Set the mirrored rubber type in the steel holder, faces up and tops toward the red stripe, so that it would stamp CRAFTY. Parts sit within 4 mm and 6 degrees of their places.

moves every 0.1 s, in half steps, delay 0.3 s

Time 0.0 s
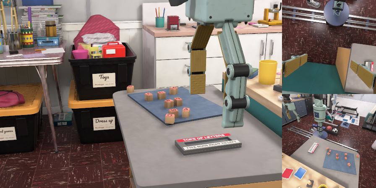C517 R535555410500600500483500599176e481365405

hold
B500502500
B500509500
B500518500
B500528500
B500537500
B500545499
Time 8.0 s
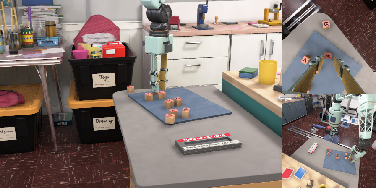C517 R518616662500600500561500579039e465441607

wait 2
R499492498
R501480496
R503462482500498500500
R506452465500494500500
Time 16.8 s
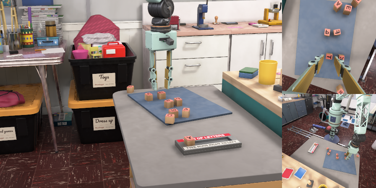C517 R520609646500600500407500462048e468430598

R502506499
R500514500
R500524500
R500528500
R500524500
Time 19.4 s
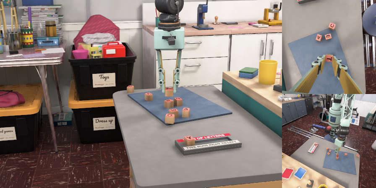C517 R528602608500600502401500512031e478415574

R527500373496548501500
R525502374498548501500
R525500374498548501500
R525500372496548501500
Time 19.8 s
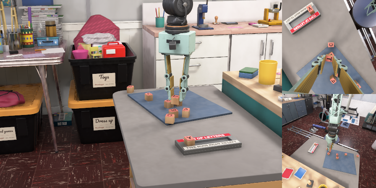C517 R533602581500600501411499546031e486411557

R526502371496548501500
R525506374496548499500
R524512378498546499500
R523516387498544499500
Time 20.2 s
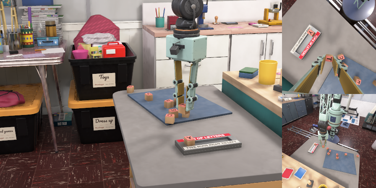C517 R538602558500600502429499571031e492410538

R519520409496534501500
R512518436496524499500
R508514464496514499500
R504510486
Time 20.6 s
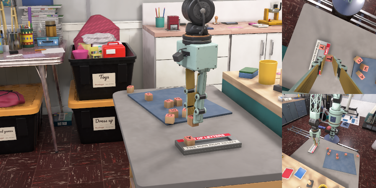C517 R544604529500600502461498592031e498411520

R502506499
R501504502
R500500500499500498500
R500500500
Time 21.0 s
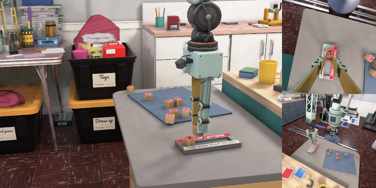C517 R546607520499600501473499596031e500414513

hold
hold
R500506500
R500514500
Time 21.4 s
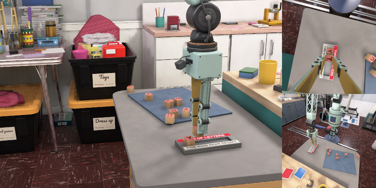C517 R546607520500600500473500596031e500414514

R500522500
R498524501
R500522500
R500520500
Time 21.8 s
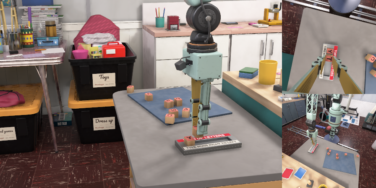C517 R546609520500600500473500596031e500415514

R500516500
R498516501
R498512499
R498510499
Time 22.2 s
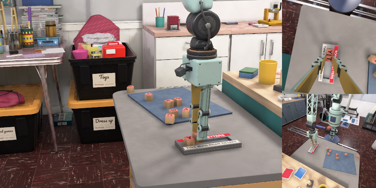C517 R546613520500600500473500596031e502419514

R498506499
hold
hold
R500502500
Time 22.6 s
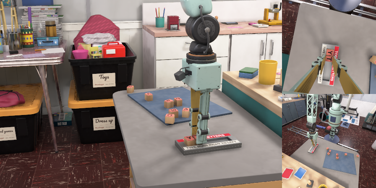C517 R546616520500600500473500596031e503421514

hold
hold
R500502500500500500510
R500502500500500500507
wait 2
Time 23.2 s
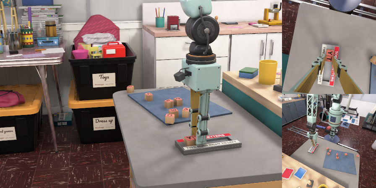C517 R545616520500600500473500596031e503422514

R500494500
R500484500
R500470500
R499456502
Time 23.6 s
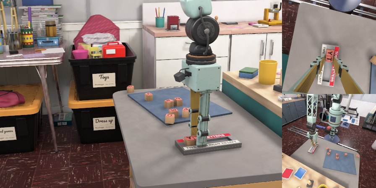C517 R545617520500600500473500596038e503422514

R497450511500494500500
R495448525500486500500
R491460547501472502500
R487472575499456502500
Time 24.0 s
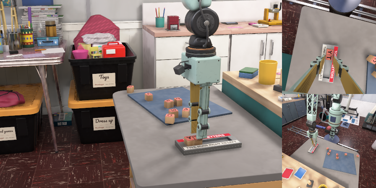C517 R545610520500600500473500596038e501417514

R480486600499442502500
R476496618500434500500
R476500622500428500500
R474500624500426500500
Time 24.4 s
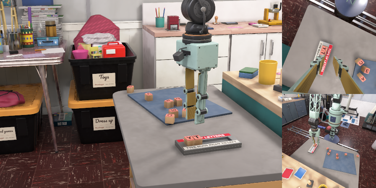C517 R543602529500600500455500589038e497410521

R473500627502428501500
R472500625502428501500
R474500624502428501500
R474500624502428501500
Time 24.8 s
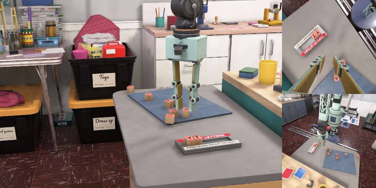C517 R537602557500600499413501550038e492409540

R474504624502428501500
R475508626502428501500
R476512622504430501500
R476518618504434501500
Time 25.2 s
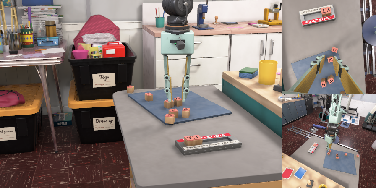C517 R532602583500600498400500500038e485411558

R480524600504444501500
R483524578504456499500
R489520549504472499500
R497516524504486499500
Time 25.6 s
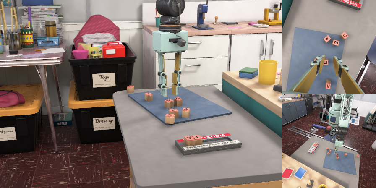C517 R527604605500600498410499457038e479416575

R500512506
R500504500
hold
hold
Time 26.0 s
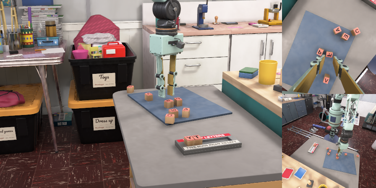C517 R525609617500600498423499436038e476422583

hold
hold
hold
R500508500
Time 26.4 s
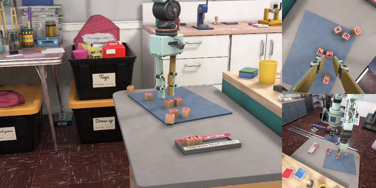C517 R525609617500600500422500437038e477422583

R500514500
R500524500
R499526498
R499526498
R500522500500500500488
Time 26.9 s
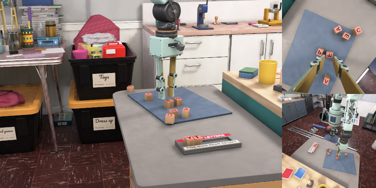C517 R525611617500600500422500437038e477423583

R501512502
R501506502
R500502500
hold
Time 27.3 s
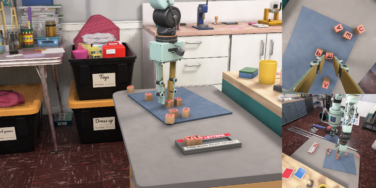C517 R524615617500600500422499437038e478427584

hold
hold
hold
hold
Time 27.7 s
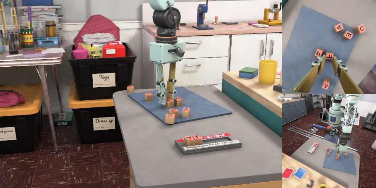C517 R525616617500600500422500437031e479428584

R502490499
R501478496500502500500
R506462484500510500500
R511452467500520500500
R519450438501536502500
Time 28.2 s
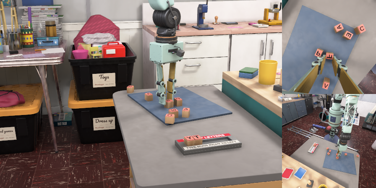C517 R525616617500600500422500437031e478428584

R526454413501550502500
R533468392501562502500
R536482383499570502500
R539494378499572502500
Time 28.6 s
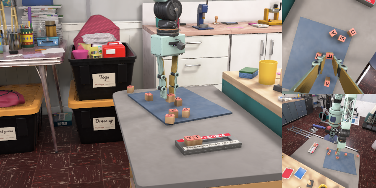C517 R527607610501600500414501449031e478419578

R539498378496572501500
R538500380496572499500
R538500380496572499500
R539500380498572499500
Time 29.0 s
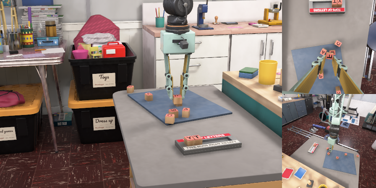C517 R534602587500600501400500495031e485413561

R539500378498572501500
R537502378498572501500
R538506380498570501500
R537510385498568499500
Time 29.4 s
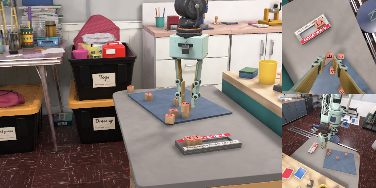C517 R541602565500600501408499540031e492412543

R535516392496564499500
R526518413496552499500
R519518438496536499500
R511516467498520499500
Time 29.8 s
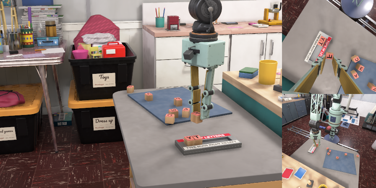C517 R550603537499600502446498584031e498414524

R505512488498508499500
R501506498
R501502502
hold
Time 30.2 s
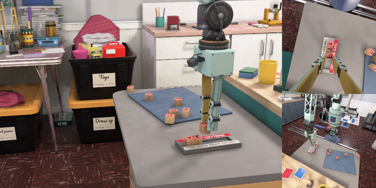C517 R555606523499600501471499596031e501417515

hold
hold
R500506500
R500512500
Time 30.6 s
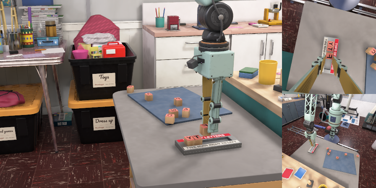C517 R555608523500600500473500596031e502418515

R500520500
R500524500499500498500
R500524500
R498520501
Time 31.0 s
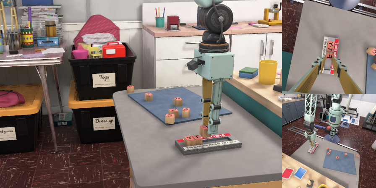C517 R555609523499600500473500596031e502419515

R498516499
R498516499
R500514500
R500510500
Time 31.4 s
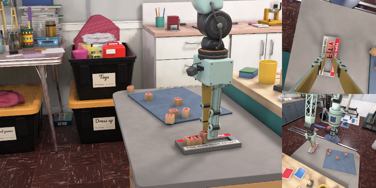C517 R555613523500600500473500596031e504423516

R498506499
R496504499
hold
hold
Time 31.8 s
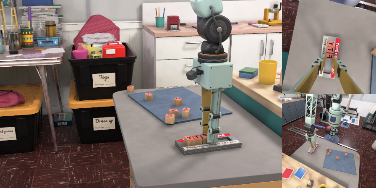C517 R555616523500600500473500596031e505425516

R500502500
hold
R500502500500500500510
R500502500500500500508
